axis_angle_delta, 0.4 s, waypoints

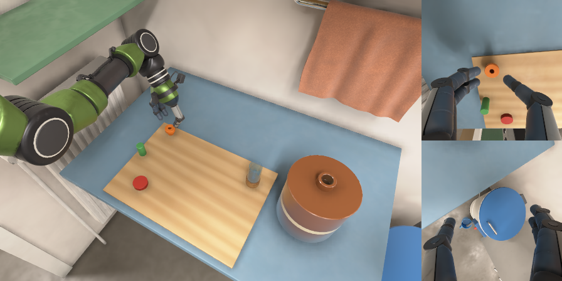R 667 -323 99, 42 25 -87, 91 -13 40, 126, tips 0 -75 146, 12 74 147, -12 74 147. L 550 414 80, 0 5 -100, 17 -98 -5, 39, tips 0 29 146, 12 -27 146, -12 -28 147. Camera 294 -114 696, 38 48 -79, 77 -64 -2

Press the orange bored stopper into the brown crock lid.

right position: 0.0 0.0 0.0; thumb: 0.0 0.0 0.0; index: 0.0 0.0 0.0; middle: 0.0 0.0 0.0
left position: -0.2 -0.2 -2.2; rotation: -0.40 0.63 0.67 0.7; gripper: 4.0; thumb: 0.0 0.0 0.0; index: 0.0 0.0 0.0; middle: 0.0 0.0 0.1
